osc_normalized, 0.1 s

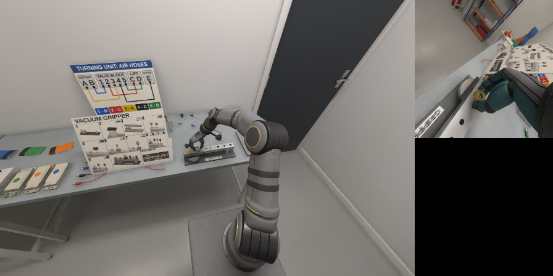R 502 93 935, 0 -1 -100, -3 100 -1, 21, tips 11 19 105, 18 53 105, 3 53 105. Base. Camera 19 141 1518, 68 -15 -72, -21 -98 0

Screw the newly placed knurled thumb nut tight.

[0.001, 0.003, -0.003, -0.007, -0.001, -0.311, 0.84, 0.000, 0.000, 0.000, 0.000, 0.000, 0.000, 0.000, 0.000, 0.000, 0.000, 0.000, 0.000]
